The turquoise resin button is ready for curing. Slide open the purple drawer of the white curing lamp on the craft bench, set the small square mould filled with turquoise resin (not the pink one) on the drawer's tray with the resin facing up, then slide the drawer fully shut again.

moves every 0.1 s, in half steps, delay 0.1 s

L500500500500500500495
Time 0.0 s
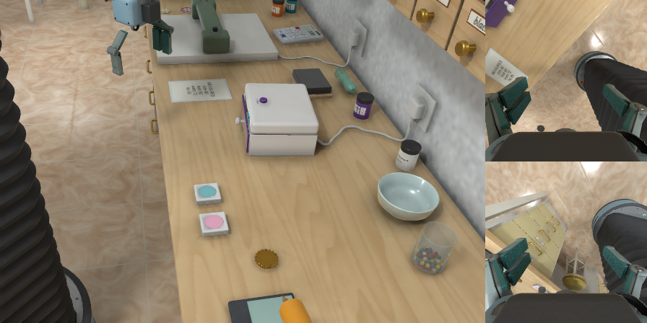C539 R412643335526596512410519539120e351608360 L457619481500600500445500417120e431575534

L506504500499498498500
L516510504498492492484
L529520506496486487500
L540530509494480481484
L549536511493476477500
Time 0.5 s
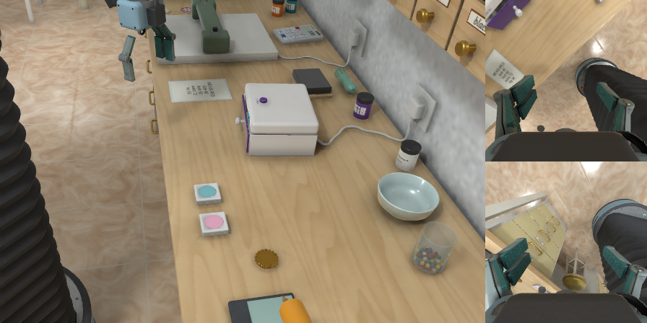C539 R412643335526596513410519539120e351608360 L462623483508600498453502412097e429573536

L555536511495474474483
L557536511495472474500
L557538509492472473483
L557538511492472473500
L558538513494472473483
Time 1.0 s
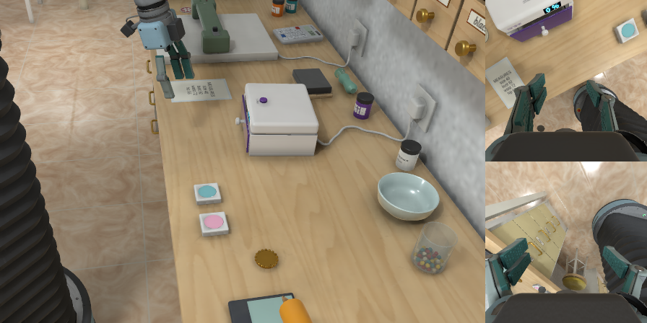C539 R412643335526596513410519539120e351608360 L477633486529596497476504403068e425579536

L555538511494472473500
L555538511494472471486
L551536512494474473500
L549532511495474474494
L538526508496480478500
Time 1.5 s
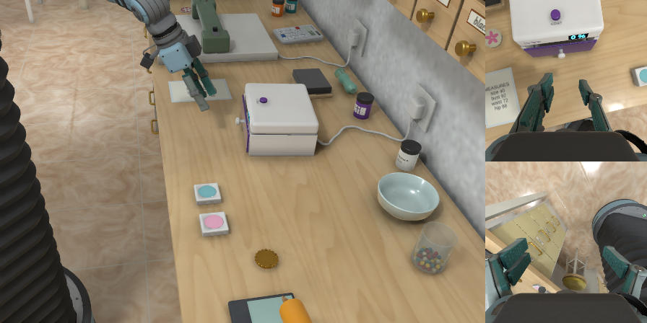C539 R412643335526596512410519539120e351608360 L491643489549587501501501400041e419593529

L526518505498486484500
L513510502500492492500
L504502501501496496500
hold
hold
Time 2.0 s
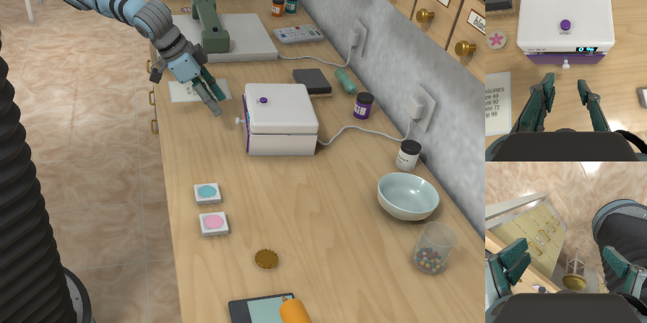C539 R412643335526596513410519539120e351608360 L495646489555583504508500400042e417597526

L502502501
L511514501
L521526502
L532536503
L537540504499500498500
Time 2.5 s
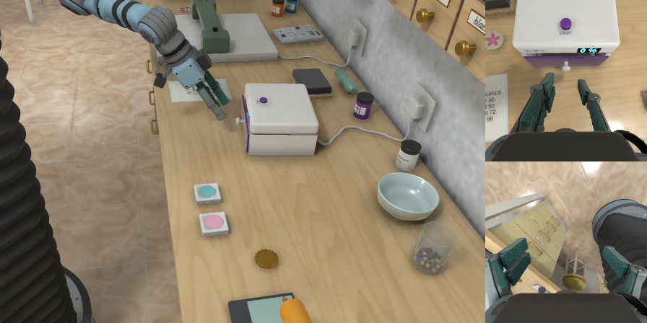C539 R412643335526596512410519539120e351608360 L499651490555583504508500400042e418600522

L532534501
L523524500
L515512500
L507508502
hold
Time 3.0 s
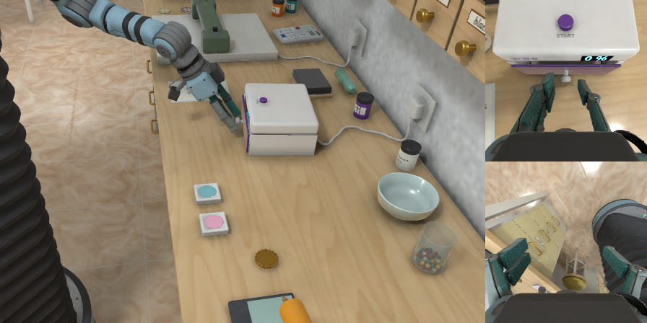C539 R412643335526596513410519539120e351608360 L505657490555583504508500400042e419603516

L502500499
hold
L500500500500500500460
L500500500500500500460
L500498500500500500462
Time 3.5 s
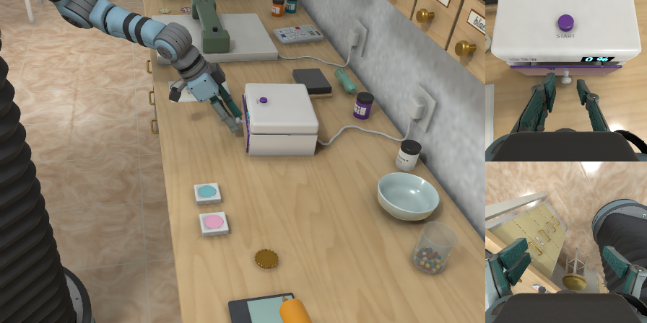C539 R412643335526596513410519539120e351608360 L505657490556583504507500400024e420603516

hold
hold
hold
L496500501
L481500499
L462500498
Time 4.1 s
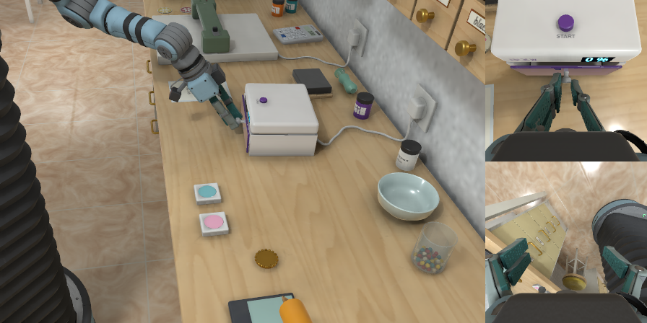C539 R412643335525596513410519539120e351608360 L504657490556583504508500400017e418603516

L441500496
L426500494
L417500493
L421500493
L436500495
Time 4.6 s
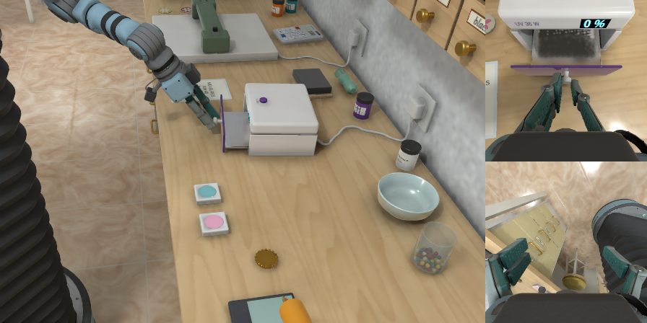C539 R412643335525596513410519539120e351608360 L487657489557582505508500400016e407603525

L455502496
L472502498
L483500499499500502525
hold
L498500499
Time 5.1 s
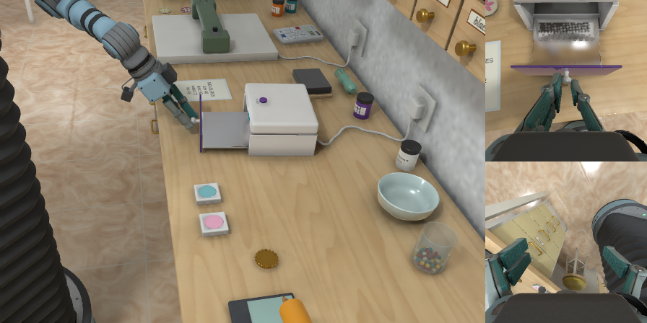C539 R412643335526596513410519539120e351608360 L478657489556583504508500400026e402603527

hold
hold
L500500500
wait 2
L489482499
L479464491500500500506
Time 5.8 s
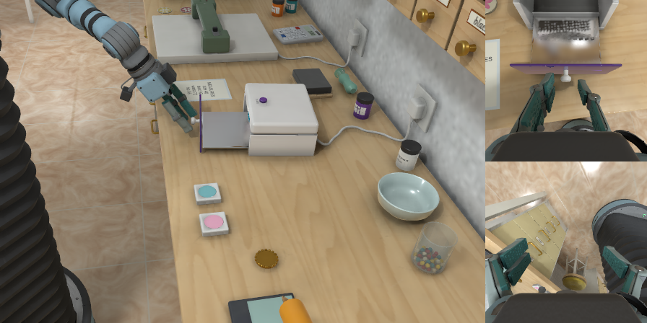C539 R412643335526596513410519539120e351608360 L478657488555583504508500400042e403602528

L480456466500498500500
L493456438500496500511
L513474415502494499500
L531494398500492500505
L537504390501492502500
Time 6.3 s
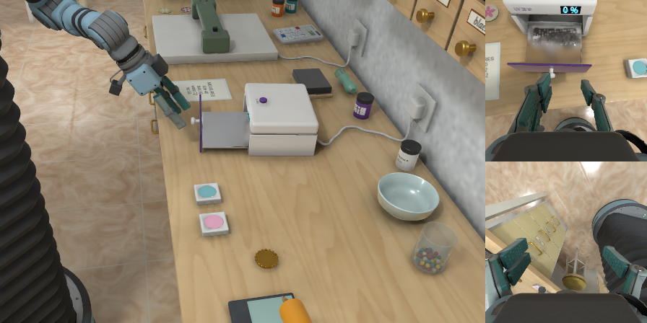C539 R412643335526596512410519539120e351608360 L477648475556583506511500401056e403614507

L538504391501492502505
L537502390500492500500
L535502390499492498506
L531500398499494498500
L529500406498496499500
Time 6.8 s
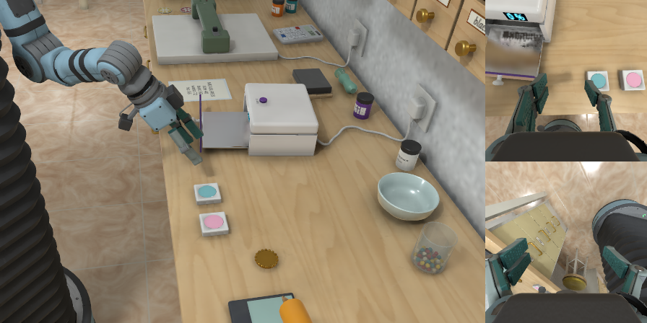C539 R412643335526596512410519539120e351608360 L487650447554583511519501402070e408616470

L523500429498496499500
L514500454
L506498477
hold
hold
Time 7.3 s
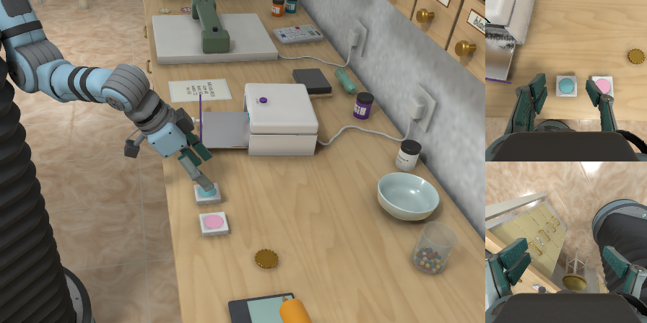C539 R412643335526596513410519539120e351608360 L491650433554583512522501402070e411612460

hold
L502518501
L505534503500502500500
L507540502
L505538503498502501500
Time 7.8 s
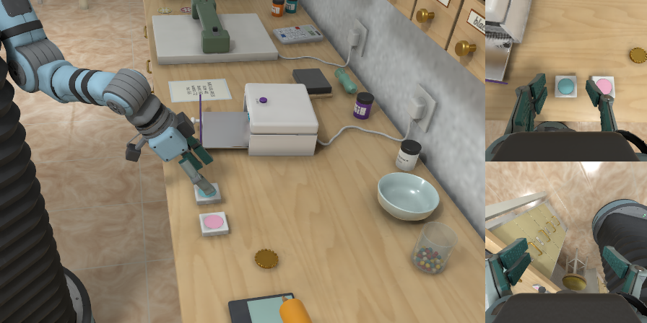C539 R412643335526596513410519539120e351608360 L492654434554583512521500402070e412612461

L503530503
L501522502
L500514500
L500508500
hold
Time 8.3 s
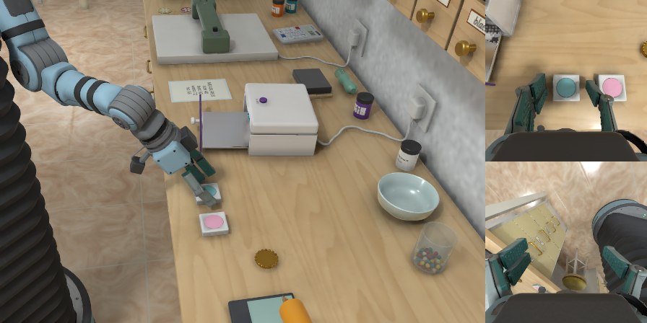C539 R412643335526596513410519539120e351608360 L493661434554583511520500402070e412613462

hold
L500500500500500500475
hold
hold
hold
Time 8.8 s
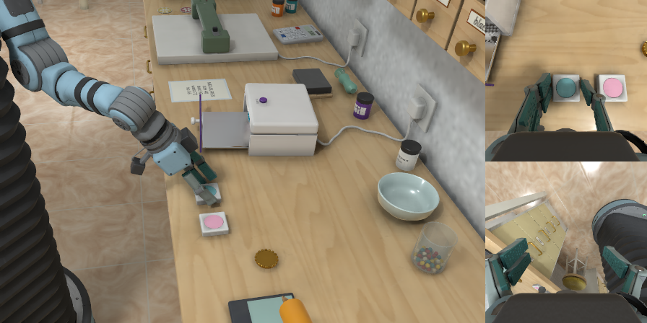C539 R412643335526596513410519539120e351608360 L493661434554583511520500402049e412613462

L500496500
L501478502
L499456504
L502436514
L505426524
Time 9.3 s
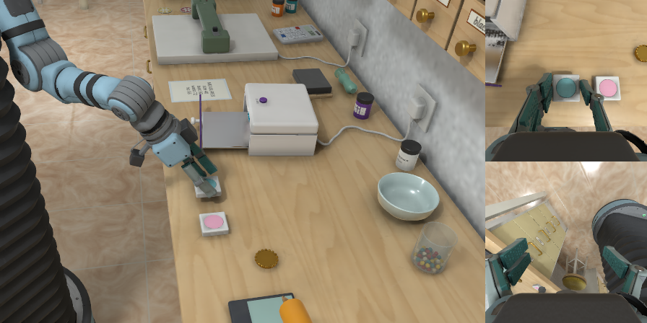C539 R412643335525596513410519539120e351608360 L493653435554583510520499402049e412613463

L505436526
L504458522
L504480513502500501500
hold
hold
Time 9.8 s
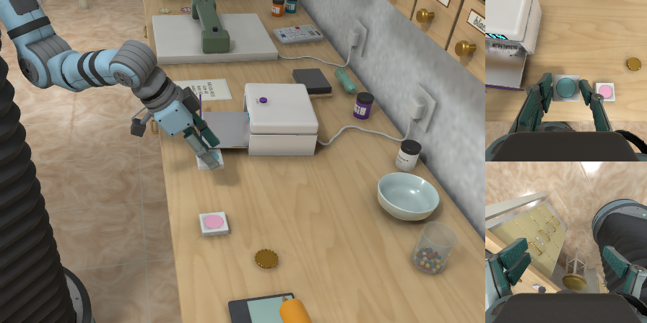C539 R412643335526596513410519539120e351608360 L494643440554584511520500402049e415612465

hold
L502500520
L506502544500502500500
L510504572500506500500
L514506594500506500500
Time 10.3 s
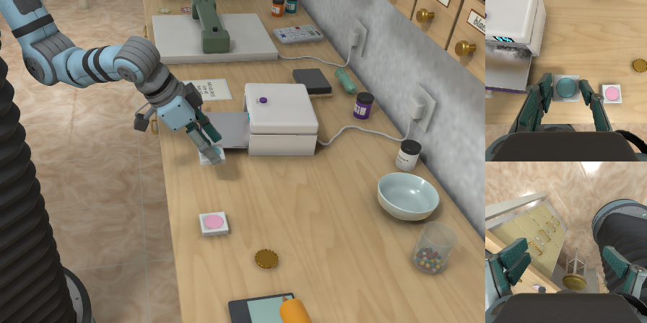C539 R412643335526596513410519539120e351608360 L495643448554584510518500402049e416613474

L516506608500508500500
L517506610500508500500
L517506612500508500500
L516508608500506500500
L513516598500506500500
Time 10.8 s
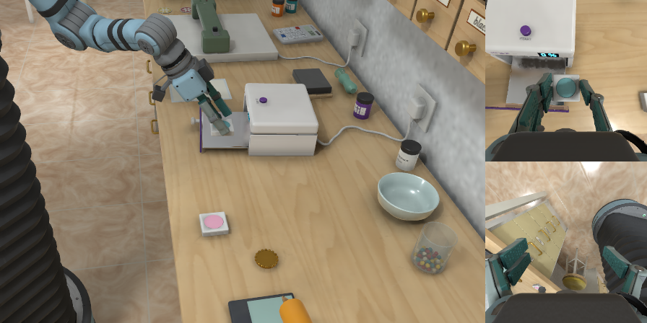C539 R412643335526596513410519539120e351608360 L500645476555584505511499401049e420607508

L512526586502506499500
L509538560502504499500
L504544534
L499538513
L499526502
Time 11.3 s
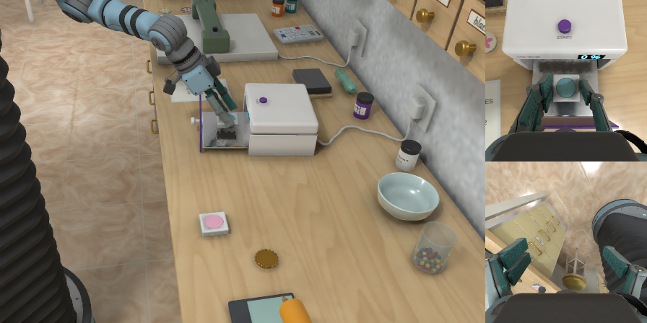C539 R412643335526596513410519539120e351608360 L502654490555584504508500400049e419602519

L498516499
L499510498500500500516
hold
hold
hold
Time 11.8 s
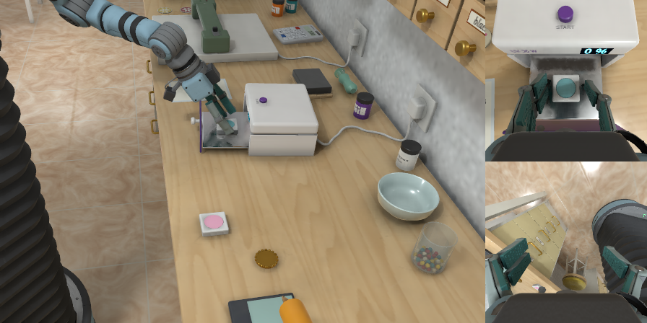C539 R412643335526596513410519539120e351608360 L502657490555583504508500400066e418603517

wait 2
L494482500
L487460499
L473442499
L455436496500500500486
L432454495501500498500
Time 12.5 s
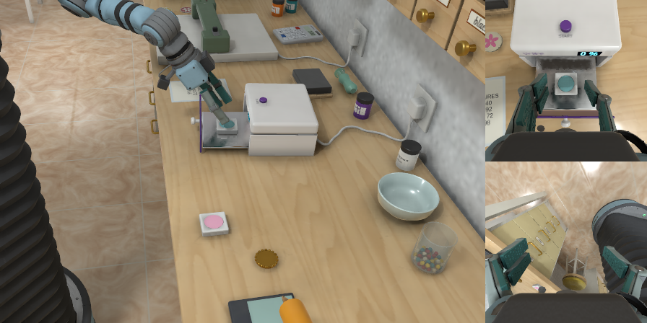C539 R412643335525596513410519539120e351608360 L496646490556583504508500400064e417598525

L415482495501500496474
L411506494500500494500
L415522493
L438542495501500502500
L470554498500500506500
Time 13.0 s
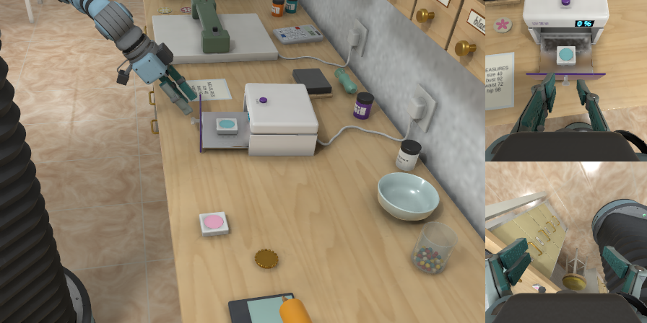C539 R412643335526596513410519539120e351608360 L475648488559581505508500400038e404598532

L500554500498500509500
L520540503
L534522503499500504500
L545506504
L557498504
